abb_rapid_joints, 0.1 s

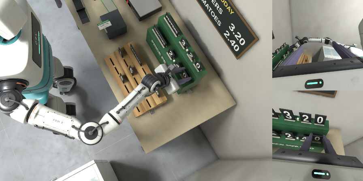R joints 82 31 -85 69 63 -41 -153, 757 -144 182, 72 28 -64, 36 -93 0, 44. L joints 61 56 -9 133 -66 62 27, 336 80 516, 30 -93 -20, -87 -36 35, 128. Torso joints 391. Base. Camera 460 -500 1312, 5 26 -96, 99 -13 2
T_ROB_R: MoveAbsJ [81.6,31.0,-84.6,69.4,62.5,-41.0,-153.1], vmax, fine, tool0;
T_ROB_R: g_MoveTo 43.9;
T_ROB_L: MoveAbsJ [61.0,56.3,-8.6,132.9,-66.5,62.3,27.2], vmax, fine, tool0;
T_ROB_L: g_MoveTo 128.0;
Set_torso [391.4];
Set_base [0.0,0.0,0.0];

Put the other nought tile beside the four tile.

T_ROB_R: MoveAbsJ [81.0,30.9,-84.7,69.2,62.0,-40.4,-152.9], vmax, fine, tool0;
T_ROB_R: g_MoveTo 33.0;
